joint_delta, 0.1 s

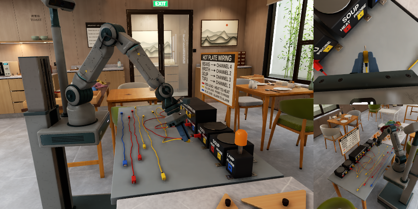R joints 28 35 4 107 -45 11 52, 592 -279 81, 40 -30 -87, -59 -81 1, 12. Torso joints 493. Base. Camera 434 -1094 441, 4 97 -24, 100 -5 -3

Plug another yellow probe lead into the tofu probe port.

R564503585511486489409488 B500500500
